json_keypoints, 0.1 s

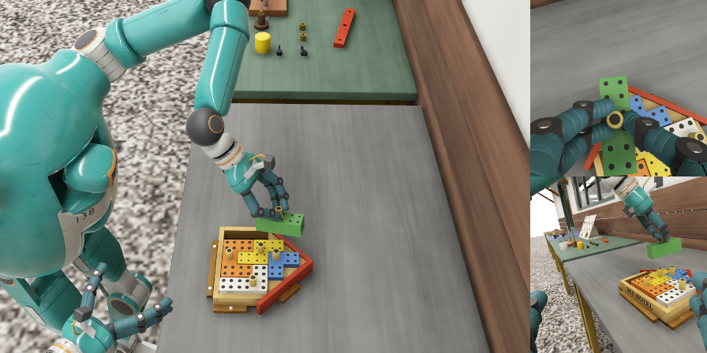R 360 -182 162, 13 99 -7, 99 -13 -6, 126, tips 0 -75 146, 12 74 147, -12 74 147. L 529 97 163, 60 7 -80, 1 -100 -8, 6, tips 0 11 145, 12 -12 147, -12 -12 146. Base. Camera 810 -618 1033, -28 65 -71, 92 39 0
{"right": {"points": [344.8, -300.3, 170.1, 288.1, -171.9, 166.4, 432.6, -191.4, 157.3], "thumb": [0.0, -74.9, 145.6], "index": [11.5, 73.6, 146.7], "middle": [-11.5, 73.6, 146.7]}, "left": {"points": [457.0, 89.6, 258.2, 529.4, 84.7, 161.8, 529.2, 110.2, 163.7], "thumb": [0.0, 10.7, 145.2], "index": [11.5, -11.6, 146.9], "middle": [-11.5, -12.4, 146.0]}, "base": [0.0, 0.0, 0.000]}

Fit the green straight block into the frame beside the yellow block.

{"right": {"points": [344.7, -300.2, 170.1, 288.1, -171.7, 166.3, 432.5, -191.3, 157.2]}, "left": {"points": [413.3, 80.8, 248.7, 486.2, 87.9, 153.1, 483.5, 107.7, 154.6], "thumb": [0.0, -0.3, 140.3], "index": [11.5, -1.8, 143.4], "middle": [-11.5, -5.1, 143.4]}, "base": [0.1, -0.1, 0.000]}
